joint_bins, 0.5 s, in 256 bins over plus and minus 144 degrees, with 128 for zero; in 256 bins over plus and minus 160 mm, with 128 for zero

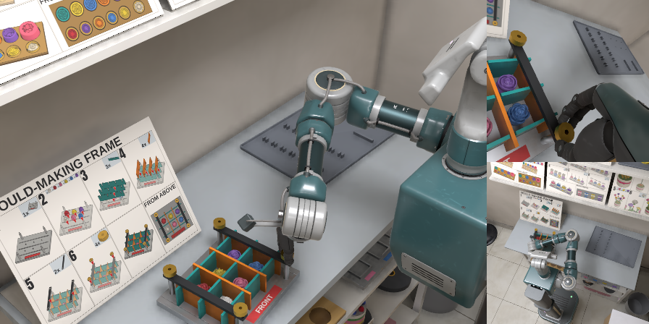R joints 97 -12 -98 111 86 -115 169, 319 133 95, 0 0 -100, 68 -74 0, 19, tips 14 30 124, 24 63 125, 7 65 125, -10 43 56, -22 42 51. Torso joints 667. Base. Camera -220 868 1034, 53 -59 -61, -75 -66 -1

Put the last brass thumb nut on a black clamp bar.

128 128 128 128 129 128 129 73 124 108 134 130 139 131 129 141 132 128 128 128 128 128 128 128 128 128 128
